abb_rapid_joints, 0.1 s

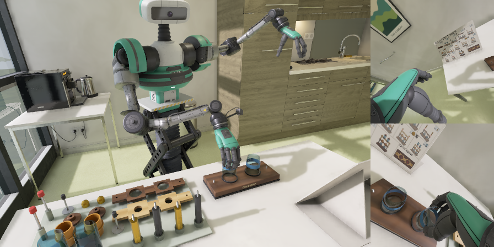R joints 35 16 -53 97 0 -92 69, 497 -44 849, -1 0 -100, 94 -34 -1, 47, tips 15 16 124, 21 77 125, 4 78 126, -12 71 122, -28 73 109. L joints 88 98 -56 103 93 -81 6, 410 490 1205, 0 0 -100, -100 1 0, 96, tips 15 12 123, 21 -106 124, 4 -106 125, -13 -107 122, -28 -104 102. Torso joints 307. Base. Camera 952 -597 1309, -74 55 -38, 62 79 -5
T_ROB_R: MoveAbsJ [34.8,15.8,-52.5,97.3,-0.5,-91.8,69.3], vmax, fine, tool0;
T_ROB_R: g_MoveTo 47.0;
T_ROB_R: Set_thumb [14.7,15.6,124.4];
T_ROB_R: Set_index [21.1,77.2,125.3];
T_ROB_R: Set_middle [3.8,78.1,125.6];
T_ROB_R: Set_ring [-12.3,70.9,121.8];
T_ROB_R: Set_little [-27.6,72.6,109.3];
T_ROB_L: MoveAbsJ [88.1,97.6,-56.0,103.0,93.4,-80.9,6.3], vmax, fine, tool0;
T_ROB_L: g_MoveTo 96.0;
T_ROB_L: Set_thumb [15.1,12.0,123.1];
T_ROB_L: Set_index [21.1,-105.7,124.2];
T_ROB_L: Set_middle [4.0,-106.2,125.3];
T_ROB_L: Set_ring [-12.5,-106.9,121.6];
T_ROB_L: Set_little [-28.1,-104.4,102.2];
Set_torso [306.8];
Set_base [0.0,0.0,0.0];

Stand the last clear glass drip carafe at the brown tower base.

T_ROB_R: MoveAbsJ [34.5,15.7,-52.7,96.9,-0.8,-91.1,69.7], vmax, fine, tool0;
T_ROB_R: g_MoveTo 32.4;
T_ROB_R: Set_thumb [15.3,33.6,121.4];
T_ROB_R: Set_index [20.4,66.7,123.5];
T_ROB_R: Set_middle [3.7,70.6,123.4];
T_ROB_R: Set_ring [-12.3,71.0,121.8];
T_ROB_R: Set_little [-27.6,72.4,109.3];
